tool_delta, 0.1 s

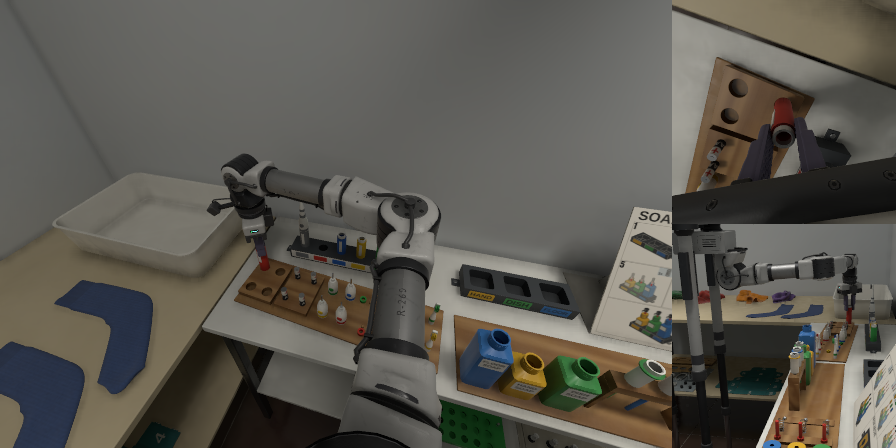R -197 526 521, 0 100 1, -27 -1 96, 25. Base. Camera 1425, 0 65 76, 100 0 0

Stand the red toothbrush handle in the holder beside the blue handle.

R484496472500500500475 B500500500
